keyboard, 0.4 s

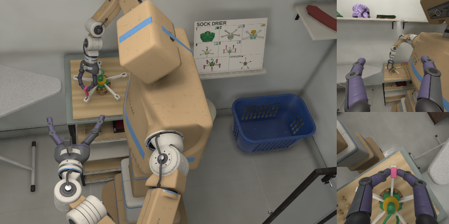R -261 1392 1082, -17 92 -37, -91 0 42, 8, tips 0 -11 146, 0 14 146. L -183 896 576, -7 7 100, 100 -6 7, 126, tips 0 75 146, 0 -74 147. Base. Camera 1567, 8 82 57, 100 -9 0

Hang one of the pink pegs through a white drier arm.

R> a3 f2 s2 e1 x8
